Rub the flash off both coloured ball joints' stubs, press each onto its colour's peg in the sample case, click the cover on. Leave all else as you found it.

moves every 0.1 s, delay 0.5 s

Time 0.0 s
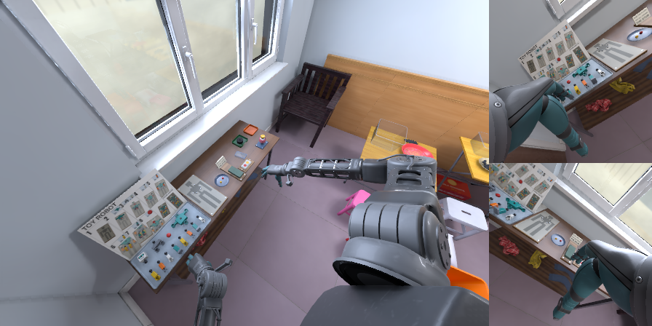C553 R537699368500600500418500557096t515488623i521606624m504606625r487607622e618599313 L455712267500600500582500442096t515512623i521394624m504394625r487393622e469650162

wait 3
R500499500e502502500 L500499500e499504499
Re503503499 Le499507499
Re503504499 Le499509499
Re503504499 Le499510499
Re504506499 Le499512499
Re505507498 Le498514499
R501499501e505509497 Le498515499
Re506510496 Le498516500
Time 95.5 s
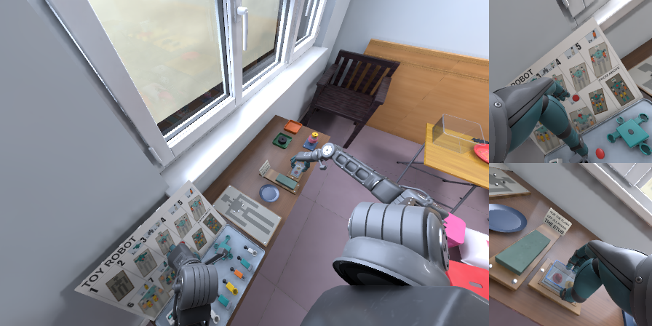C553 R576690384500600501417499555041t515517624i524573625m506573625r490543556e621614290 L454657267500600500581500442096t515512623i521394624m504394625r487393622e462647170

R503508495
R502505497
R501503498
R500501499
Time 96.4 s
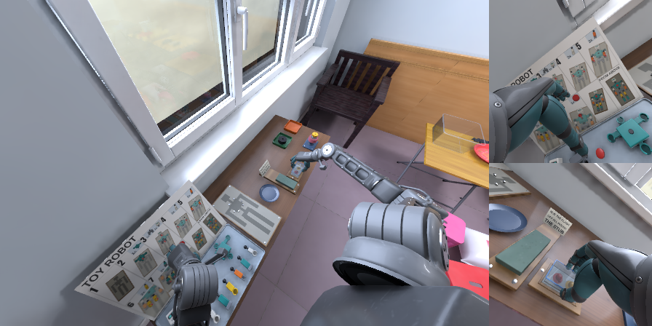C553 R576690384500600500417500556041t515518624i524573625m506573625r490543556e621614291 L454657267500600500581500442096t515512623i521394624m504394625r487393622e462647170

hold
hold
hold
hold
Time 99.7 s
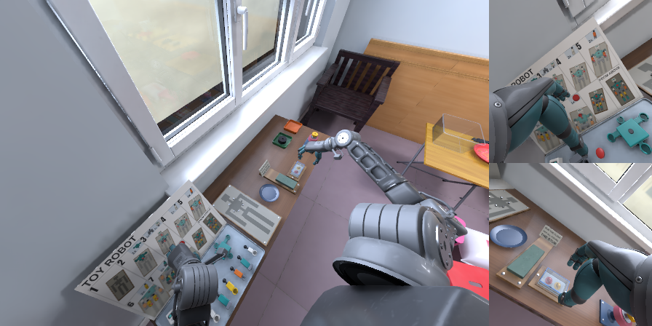C553 R582665380500600500417500555060t515509624i524584625m507584625r490540566e625613282 L455657267500600500581500442096t515512623i521394624m504394625r487393622e462646170

hold
hold
hold
hold
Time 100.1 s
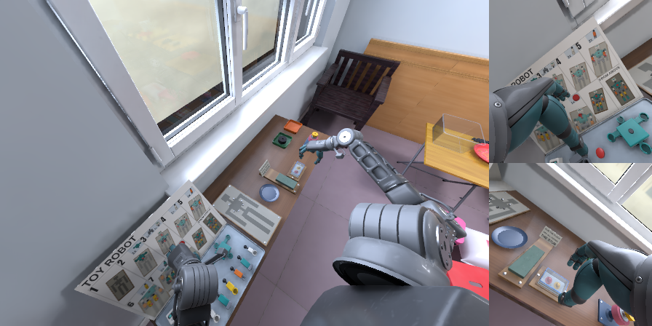C553 R582664380500600500417500555060t515509624i524584625m507584625r490540566e625613282 L454657267500600500581500442096t515512623i521394624m504394625r487393622e462646170

hold
hold
hold
hold
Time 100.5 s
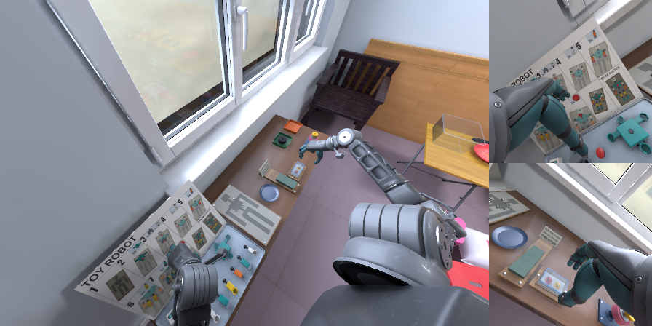C553 R582665380500600500417500555060t515509624i524584625m507584625r490540566e625613282 L454657267500600500581500442096t515512623i521394624m504394625r487393622e462646170

hold
hold
hold
hold
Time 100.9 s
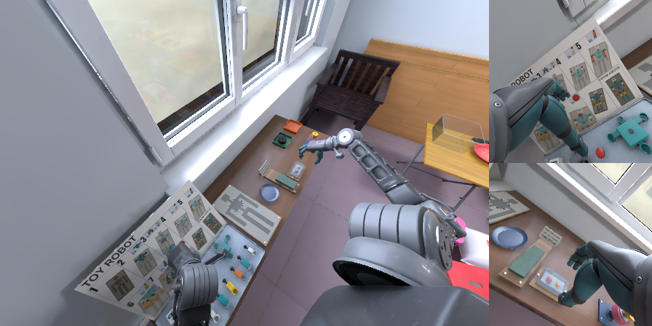C553 R582665380500600500417500555060t515509624i524584625m507584625r490540566e625613282 L454657267500600500581500442096t515512623i521394624m504394625r487393622e462646170

done
